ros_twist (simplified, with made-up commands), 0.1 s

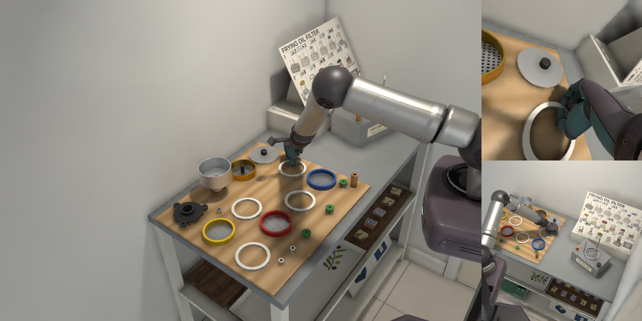R 610 -286 865, 0 0 -100, 57 -82 0, 0, tips 18 35 106, 19 55 107, 6 43 72, -10 40 64, -21 40 58. Base. Camera 198 854 1769, 39 -71 -59, -90 -42 -8

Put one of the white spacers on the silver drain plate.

twist: {linear: {x: -0.001, y: 0.000, z: 0.037}, angular: {x: 0.00, y: 0.00, z: 0.00}}
gripper: {position: 0.000}
thumb: {thumb_x: -0.001, thumb_y: 0.013, thumb_z: -0.002}
index: {index_x: 0.002, index_y: -0.013, index_z: -0.003}
middle: {middle_x: 0.001, middle_y: 0.003, middle_z: -0.018}
ring: {ring_x: 0.000, ring_y: 0.000, ring_z: -0.018}
little: {little_x: 0.000, little_y: 0.000, little_z: 0.000}
cmd_vel: {linear: {x: 0.000, y: 0.000}, angular: {z: 0.00}}
